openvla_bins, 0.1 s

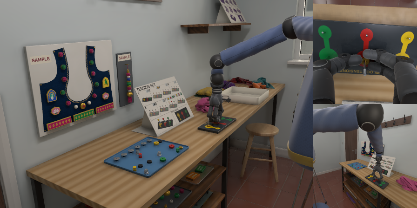R 364 104 1682, 4 96 26, -59 24 -77, 6, tips 0 -17 159, 15 5 159, -15 18 161. Camera 581, -4 -96 -26

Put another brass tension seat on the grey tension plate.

128 128 128 128 128 128 0 128 128 128 128 128 128 128 128 128
